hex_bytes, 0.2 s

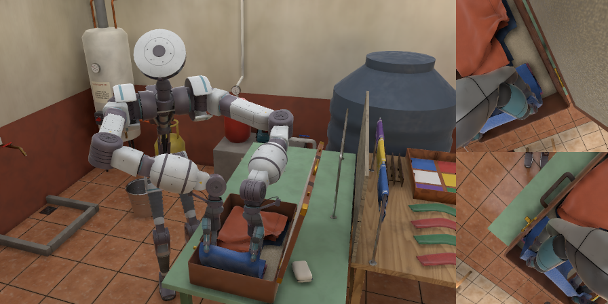R -106 979 1146, -11 54 -83, 7 84 54, 0, tips 21 46 154, 30 62 155, 5 59 154. L 73 978 1091, -17 54 -82, -12 -84 -53, 0, tips 22 -48 153, 30 -65 156, 6 -63 154. Base. Camera 1114, -1 44 90, 100 2 0

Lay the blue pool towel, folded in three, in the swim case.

7FF82B81B7E67FA809FFF8008008008008008008008008007FE7DF81481B802809FF3800800800800800800800800800800800800
